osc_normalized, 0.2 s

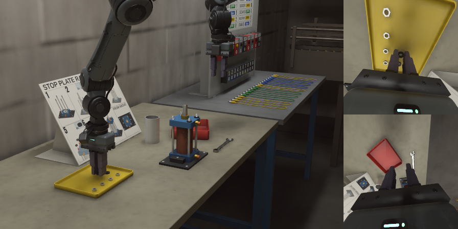R 304 -312 255, 0 0 -100, -100 0 0, 30. L 465 277 29, 0 -1 -100, 100 -1 0, 16. Base. Camera -311 1336 564, 43 -86 -26, -89 -45 1

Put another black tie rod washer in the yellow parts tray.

[0.000, 0.000, 0.000, 0.000, 0.000, 0.000, 0.36, 0.005, 0.003, -0.061, 0.005, 0.002, 0.015, 0.45, 0.000, 0.000, 0.000]
